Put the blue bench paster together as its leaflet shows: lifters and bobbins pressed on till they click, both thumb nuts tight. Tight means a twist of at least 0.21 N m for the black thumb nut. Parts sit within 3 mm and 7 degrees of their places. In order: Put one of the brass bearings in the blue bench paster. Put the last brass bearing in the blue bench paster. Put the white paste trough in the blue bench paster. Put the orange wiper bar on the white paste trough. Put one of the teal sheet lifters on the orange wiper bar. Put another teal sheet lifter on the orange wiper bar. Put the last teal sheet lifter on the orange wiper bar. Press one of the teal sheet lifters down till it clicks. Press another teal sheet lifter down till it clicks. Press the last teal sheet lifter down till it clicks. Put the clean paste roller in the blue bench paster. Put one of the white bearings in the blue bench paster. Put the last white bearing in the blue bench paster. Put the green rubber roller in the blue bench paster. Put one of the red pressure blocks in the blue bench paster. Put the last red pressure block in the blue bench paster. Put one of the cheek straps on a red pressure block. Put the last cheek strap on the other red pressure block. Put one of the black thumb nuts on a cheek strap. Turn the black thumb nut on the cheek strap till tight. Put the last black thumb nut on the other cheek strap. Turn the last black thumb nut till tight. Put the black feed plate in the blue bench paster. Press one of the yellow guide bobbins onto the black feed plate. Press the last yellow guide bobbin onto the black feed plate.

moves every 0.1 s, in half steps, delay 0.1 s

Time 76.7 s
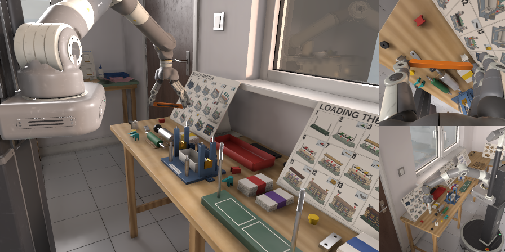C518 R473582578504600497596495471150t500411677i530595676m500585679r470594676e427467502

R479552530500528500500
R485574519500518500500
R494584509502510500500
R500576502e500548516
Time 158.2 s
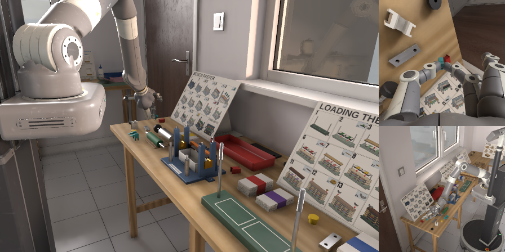C518 R452599588520579559500440580002t500487675i530600675m500512677r470595676e436460497

R486502507496478474500
R486502507496478472500
R484502507494476472500e446508511
R484500509494476472500e449508507
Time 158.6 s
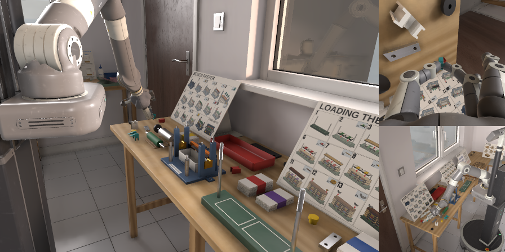C518 R449600590525576560473446580002t500487675i530600675m500512677r470595676e424462499

R486500507496478474500
R484500507496478474500
R484502507494476472500
R484502507494476472500
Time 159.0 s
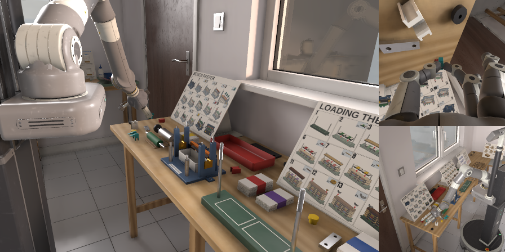C518 R446600592529573561449458575002t500487675i530600675m500512677r470595676e414464501

R486502507496478472500
R488502508496478472500e464516504
R486504507494478474500e469516503
R486508507495478474500e462520504
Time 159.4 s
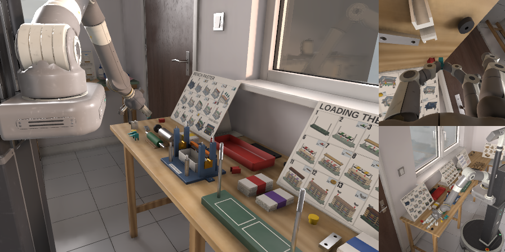C518 R442600594533569564426476563002t500487675i530600675m500512677r470595676e402468502

R486512507497480477500
R491524502497488487500
R500532502
R500528500
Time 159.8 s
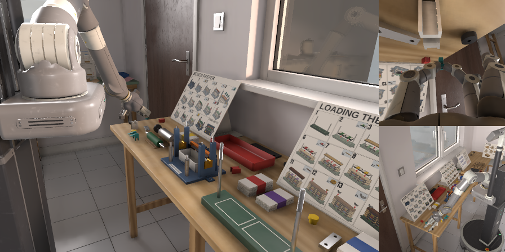C518 R440603595534567566417488554002t500487675i530600675m500512677r470595676e398472503

R498518500
R498508498
hold
hold
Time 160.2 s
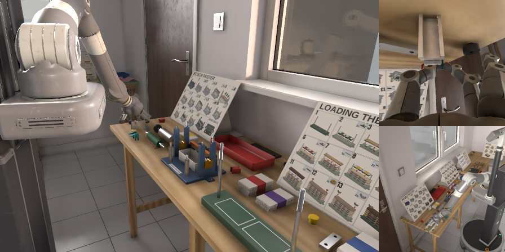C518 R440608595534567566417488554002t500487675i530600675m500512677r470595676e398476505

hold
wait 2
Re524496503
Re544490504
Re552490504
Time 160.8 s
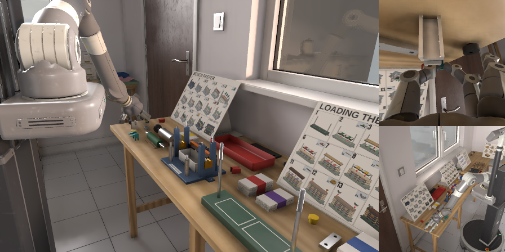C518 R440608595534567566417488554002t500487675i530600675m500512677r470595676e400475505

R500500500e552494504
Re552496504
Re557496503
Re559498501
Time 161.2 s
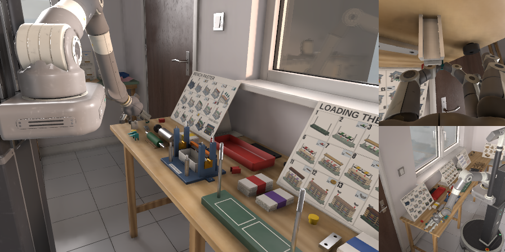C518 R440608595534567566417489555002t500487675i530600675m500512677r470595676e411474506

Re562502499
Re562504498
Re562506498
Re562510498
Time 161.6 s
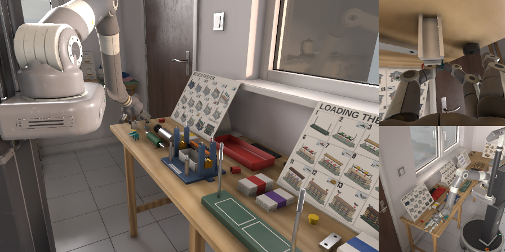C518 R440608595535567566417489555002t500487675i530600675m500512677r470595676e427474505

Re562514496
Re563518494
Re563518492
Re563524492
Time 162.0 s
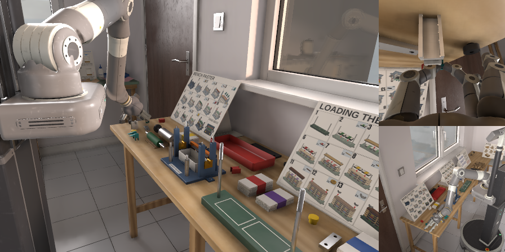C518 R440608595535567566417489555002t500487675i530600675m500512677r470595676e437477504

Re564528490
Re562528487
Re560534487
Re561538485
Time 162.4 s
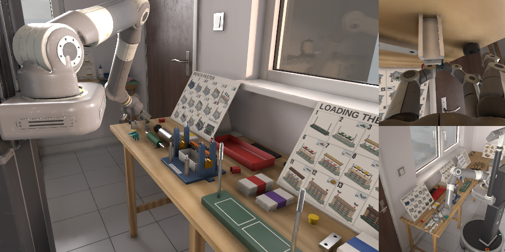C518 R440608595534567566417489555002t500487675i530600675m500512677r470595676e451482502

Re559544485
Re557548482
Re553552481
Rt500514494i500499500m500478490e550552480
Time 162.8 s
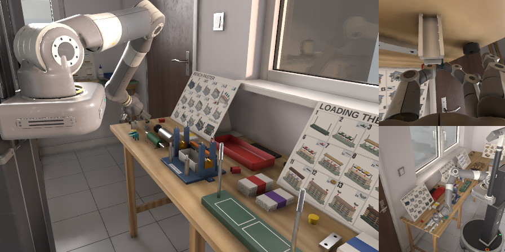C518 R440608595534567566417489555002t500487675i530600675m500512677r470595676e464491499

Rt500505498m500491497
Rt500499500i500501500m500501500e500500500
Rt500498500i500501500m500502500
Rt500497500m500503500
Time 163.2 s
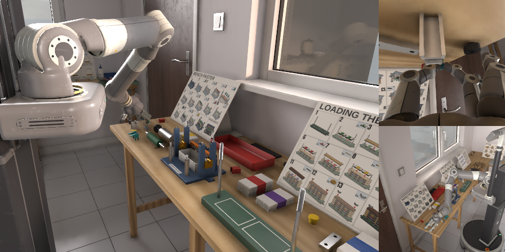C518 R440608595534567566417488555004t500486676i530599675m500513678r470595676e469497497

Rt500496500m500503500
Rt500493500i500511493m500506500r500513493
Ri500518488m500505500r500520489
R500498500t500496500i500518487r500520488
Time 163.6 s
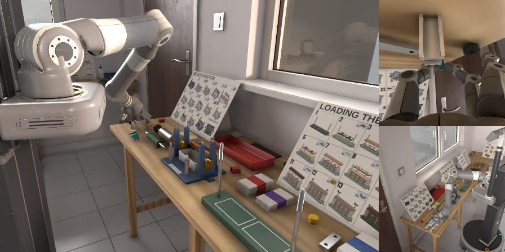C518 R440608595534567566417488554012t500482676i530601674m500517678r470597675e469497497

R500484500i500514490r500517488
R500466500i500509493r500511491
R500456500500504502500i500506495
R500458500499508506500r500504497
